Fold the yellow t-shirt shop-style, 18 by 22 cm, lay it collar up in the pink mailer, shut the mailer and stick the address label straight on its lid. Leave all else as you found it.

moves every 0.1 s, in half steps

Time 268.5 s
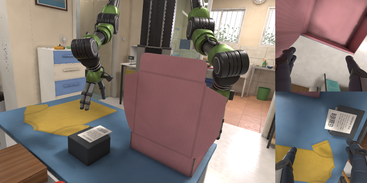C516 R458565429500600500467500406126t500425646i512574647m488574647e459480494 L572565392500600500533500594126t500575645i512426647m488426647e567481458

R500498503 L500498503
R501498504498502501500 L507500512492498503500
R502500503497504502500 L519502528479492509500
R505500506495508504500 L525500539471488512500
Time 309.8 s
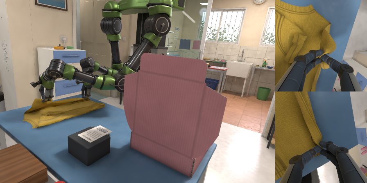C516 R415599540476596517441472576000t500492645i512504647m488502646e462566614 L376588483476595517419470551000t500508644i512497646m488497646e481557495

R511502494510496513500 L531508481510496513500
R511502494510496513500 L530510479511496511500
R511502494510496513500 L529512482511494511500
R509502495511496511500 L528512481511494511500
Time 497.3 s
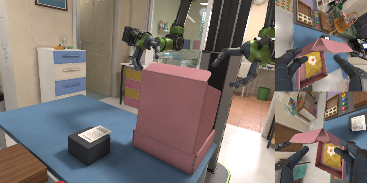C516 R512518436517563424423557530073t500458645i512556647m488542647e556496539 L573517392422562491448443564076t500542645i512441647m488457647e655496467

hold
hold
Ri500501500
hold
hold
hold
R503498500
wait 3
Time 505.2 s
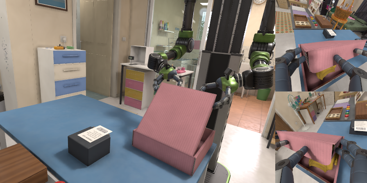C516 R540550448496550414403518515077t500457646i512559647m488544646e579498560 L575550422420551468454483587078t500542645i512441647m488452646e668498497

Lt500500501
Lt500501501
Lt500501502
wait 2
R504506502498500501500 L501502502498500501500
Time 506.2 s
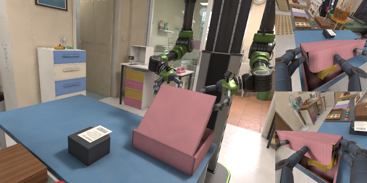C516 R541553449494548412402515514077t500457646i512559647m488544646e580498561 L576553424419548466454485588079t500543647i512441647m488453647e668498498

R511528514493498508500 L510526515491502505500
R511532514493498508500 L510530515491502505500
R511532514492498509500 L510530515489500506500
R511534514492500509500 L508532514488500504500
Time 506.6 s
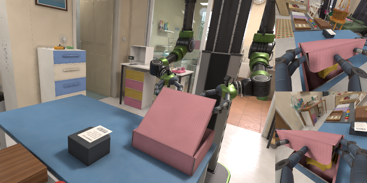C516 R542557451493544410401511513078t500457646i512559647m488544646e581498562 L578557426418544465456489589079t500543647i512441647m488453647e669498499

R511536514492500509500 L510534515488502504500
R511534511492500509500 L508532514488502504500
R509534511492498509500 L507532512489502506500
R507534509492498509500 L506532511489500506500
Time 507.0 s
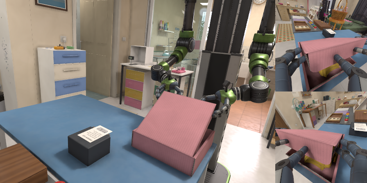C516 R544562453491539408401506512078t500457646i512559647m488544646e581498562 L580562428416540463457493590079t500543647i512441647m488453647e668498499

R506536508492498509500 L506534511488500504500t500500498
R508536507493500508500 L505534509488500504500t500502498
R508534507493500508500 L503532508488502504500t500503498
R507534505493500508500 L503532508490502503500t500501498
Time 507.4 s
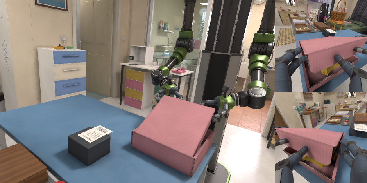C516 R545569455490534406401501511078t500457646i512559647m488544646e579498560 L581569430415534460457499590080t500544645i512441647m488453647e667498497

R504532505493500508500 L503530508490502503500t500498500
R502530503493500508500 L502528506492500503500
R501520502497500505500 Lt500498501
L500506503497500502500
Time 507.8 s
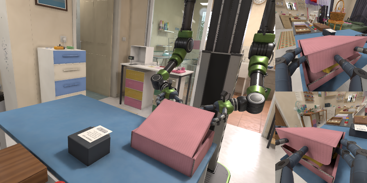C516 R545573456489530405401498510078t500457646i512559647m488544646e577499557 L581574430414531459458502591079t500543645i512441647m488453647e666499494

Lt500498501
hold
L500498500t500497502
hold
Lt500497501
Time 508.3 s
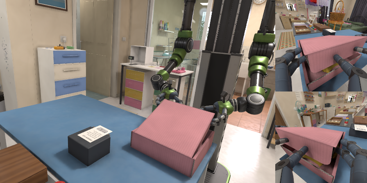C516 R545574455489530405401497510078t500457646i512559647m488544646e577499557 L581574430414530459458503591078t500542647i512441647m488453647e666499494

R501500502 L501500502t500498499
Rt500502500m500498501 Lt500500498
Rt500503499m500496500 Lt500503498
Rt500504499m500494500
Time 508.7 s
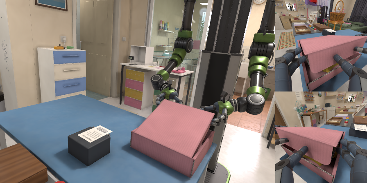C516 R545574456489530405401497510078t500457646i512559647m488545647e577499557 L581574430414530459458503591078t500542646i512441647m488453647e666499494

Rt500505499m500491500 Lt500499500m500504500
Rt500505500 Lt500497501m500507500
R500498500 Lt500495501m500508500
Lt500495501
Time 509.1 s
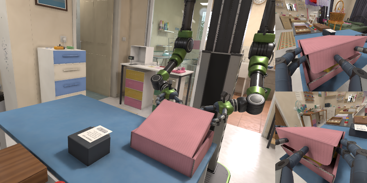C516 R545574456489530405401497510077t500459645i512559647m488546647e577499557 L581574430414530459458503591078t500543646i512441647m488453647e666499494

R502500499498502501500 L498500501499496498500t500495501
R503502498500506503500 L497502502499494498500
R506506498500508503500 L495504504497490500500t500497499
R506508498498508504500 L495506504496490501500t500499498
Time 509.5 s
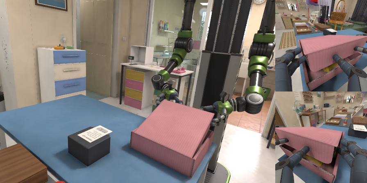C516 R545575455486530405401496513075t500460645i512559647m488546647e578499558 L581575431415530456455504589076t500540646i512441647m488453647e666499495

R506512498497506505500 L495510504493492501500t500502498
R504514499497506505500 L497514502492494503500
R504516499494504505500 L498516504492496503500t500502501m500505500
R503518500494502505500 L501518504494498505500t500503502m500507500
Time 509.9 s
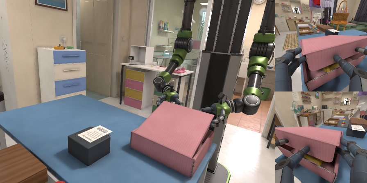C516 R546577455483527405402493516074t500461645i512559647m488546647e577499557 L580577431417527452452507587077t500541645i512441647m488453647e666499494

R504518502494500505500 L501518504494500505500t500501502m500508500
R502518503494500505500 L502518503494500505500t500501501
R502518503492500506500 L502518503494500505500
R504518502492502506500 L501518504494500505500t500499500
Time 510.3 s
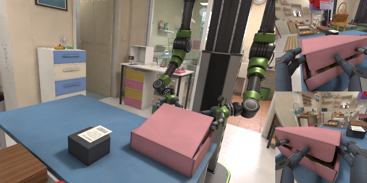C516 R546580456482523404402491516074t500461645i512559647m488546647e574499554 L581580431416523451451509587079t500543646i512441647m488453647e664499491

R503518500494502505500t500495501m500496499 L501518504492500506500t500498499
R503518500494500505500t500492501m500494499 L500516503492500506500
R501516502494500505500t500490501 L501516502
R501512502t500491500m500490500 L501512502495498504500
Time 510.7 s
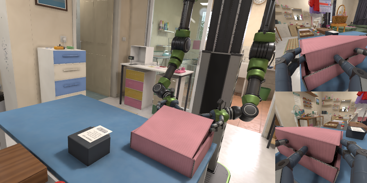C516 R547583456481518403402489517081t500455646i512559647m488546646e570499549 L581583432415518450451511587079t500543645i512441647m488452647e661499485

R501510502497500502500t500496500 L501510502t500499500m500505500
R504506502497500502500t500503500 L500506500497500502500m500508500
R504504502t500506500m500490500 Lt500498500
Rt500508500 L499500498t500497500
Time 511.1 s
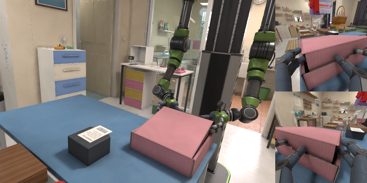C516 R547584456481516403402488518082t500453646i512559647m488545647e568498546 L581585432415516450451512586079t500543645i512441647m488452647e659498482

Rt500510499
Rt500511499 Lt500496501
Rt500511499
Rt500509499
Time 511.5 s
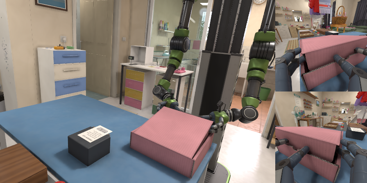C516 R547585456481516403402487517074t500461645i512559647m488545647e567498546 L581585432415516450451512586078t500541646i512441647m488452647e659498481

Rt500505500
hold
R501498502 L501500502
R502498506 L507500502
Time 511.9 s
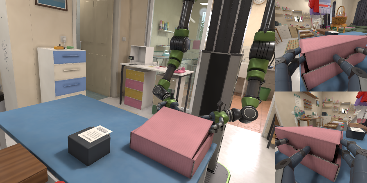C516 R547585456481516403402488517071t500463645i512559647m488544647e567498546 L581585432415516450451512586077t500540646i512441647m488452647e659498481

R504498512 L514498505
R505498519 L521498507t500503499m500506500
R506496523t500492500m500499500 L523496507t500504498m500508500
R505494526t500487500m500500499 L527494509m500508500
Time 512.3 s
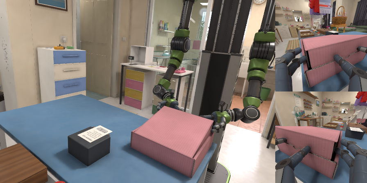C516 R547584459481516403402488517073t500461645i512559647m488543647e569499548 L584584433415516450451512586078t500543645i512441647m488455647e660499483

R505492529t500486500m500501499 L529492511t500501499m500508500
R501492527t500496500 L526492510t500499500m500507499
R499494521t500503500m500499500 L516492508t500499501m500504499
R496496511t500506500 L508496504t500499501m500498500
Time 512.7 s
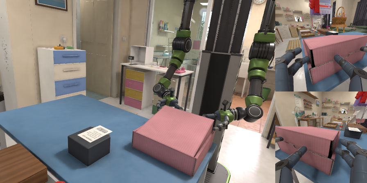C516 R547583463481516403402487517079t500455645i512559647m488543646e573499552 L588583434415516450451512586074t500543645i512441647m488463646e663499488

Lm500496500
Lm500495500
hold
R500498503501500502500t500506500i500494500m500493500 L502498503
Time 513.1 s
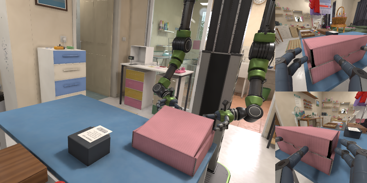C516 R547583463481516403402488517076t500458645i512559647m488542646e573499553 L588583434415516450451512586076t500542645i512441647m488458646e663499488

R499492506502500503500t500512500i500488500m500488500 L505492506503498498500
R499488511505502506500t500512500i500488500m500488500 L506484511505498493500
R497482515507502509500t500505500i500488500m500494500 L507478512508496491500
R492476519510504513500t500504500i500488500m500495500 L507472515509494488500
